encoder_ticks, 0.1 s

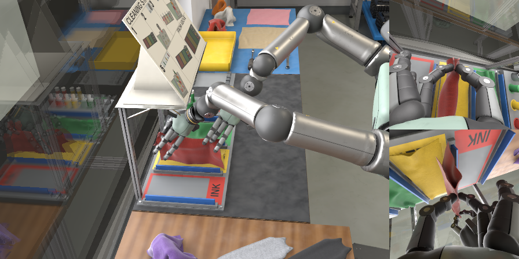R joints 118 17 -115 97 -45 -4 78, 655 44 146, 51 34 -79, -17 94 30, 0, tips 0 -3 143, 23 85 142, 0 14 147, -23 88 141. L joints 110 15 -116 71 -47 -15 -105, 827 85 159, 75 -4 -66, 19 -94 27, 1, tips 0 12 144, 23 -86 141, 0 -7 145, -23 -87 141. Torso joints 604. Base. Camera 257 1256 1097, 29 -76 -58, -95 -31 -7
3388,2242,745,3153,1538,2001,2939,0,0,-3,143,23,85,142,0,14,147,-23,88,141,3298,2219,726,2857,1510,1874,855,1,0,12,144,23,-86,141,0,-7,145,-23,-87,141,604,0,0,2048

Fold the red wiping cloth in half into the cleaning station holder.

3383,2220,747,3144,1538,1995,2952,0,0,-1,143,23,85,142,0,6,144,-23,92,137,3301,2233,719,2869,1508,1875,845,0,0,10,143,23,-85,141,0,-5,144,-23,-86,140,605,0,0,2048
